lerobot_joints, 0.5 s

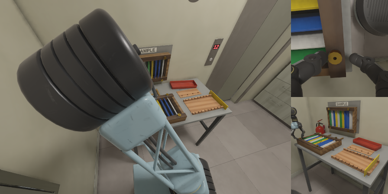R joints -77 28 -63 137 43 37 162, 454 160 91, 0 -1 -100, -100 3 0, 38, tips 0 -33 176, 30 125 157, 0 28 178, -30 125 157. Torso joints 487. Base. Camera 20 192 795, 71 -11 -70, -15 -99 0
{"j1.pos": -76.7, "j2.pos": 28.0, "j3.pos": -62.9, "j4.pos": 137.0, "j5.pos": 42.7, "j6.pos": 37.5, "j7.pos": 162.3, "grip.pos": 25, "thumb_x.pos": 0.0, "thumb_y.pos": -33.4, "thumb_z.pos": 176.2, "index_x.pos": 30.3, "index_y.pos": 124.8, "index_z.pos": 156.7, "middle_x.pos": 0.0, "middle_y.pos": 28.3, "middle_z.pos": 177.5, "ring_x.pos": -30.3, "ring_y.pos": 124.8, "ring_z.pos": 156.7, "t1.pos": 486.9, "forward.pos": 0.0, "left.pos": 0.0, "turn_left.pos": 0.0}

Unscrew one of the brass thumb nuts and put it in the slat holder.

{"j1.pos": -75.0, "j2.pos": 28.9, "j3.pos": -61.8, "j4.pos": 136.3, "j5.pos": 44.3, "j6.pos": 37.6, "j7.pos": 160.6, "grip.pos": 24, "thumb_x.pos": 0.0, "thumb_y.pos": -31.7, "thumb_z.pos": 176.0, "index_x.pos": 30.3, "index_y.pos": 125.1, "index_z.pos": 156.3, "middle_x.pos": 0.0, "middle_y.pos": 28.1, "middle_z.pos": 177.4, "ring_x.pos": -30.3, "ring_y.pos": 125.1, "ring_z.pos": 156.3, "t1.pos": 487.2, "forward.pos": 0.0, "left.pos": 0.0, "turn_left.pos": 0.0}
